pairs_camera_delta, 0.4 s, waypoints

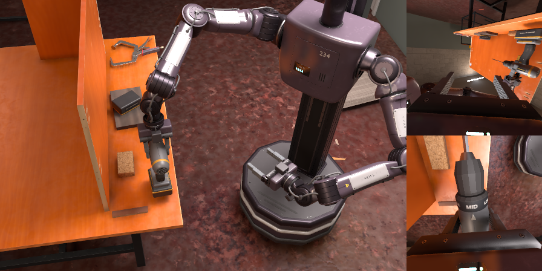R -159 60 1570, 3 80 61, 97 -17 17, 58. L 200 83 1584, -67 -53 52, -74 49 -45, 90. Camera 1423, 1 -68 -73

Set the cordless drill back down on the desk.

R: position x=-6 y=+19 z=+16 rotation rx=+0.1 ry=+0.3 rz=+0.0 grip=-10 | L: position x=+1 y=+0 z=+0 rotation rx=+0.0 ry=+0.0 rz=+0.0
